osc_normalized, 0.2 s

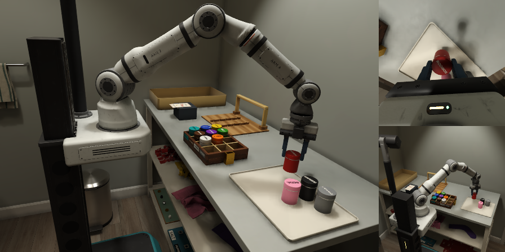R 604 -362 107, 0 0 -100, 72 -70 0, 48. Base. Camera -27 -955 497, 35 87 -36, 93 -36 4

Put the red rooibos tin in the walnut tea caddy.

[-0.074, 0.234, 0.167, 0.000, 0.000, 0.000, 0.24, 0.000, 0.000, 0.000]
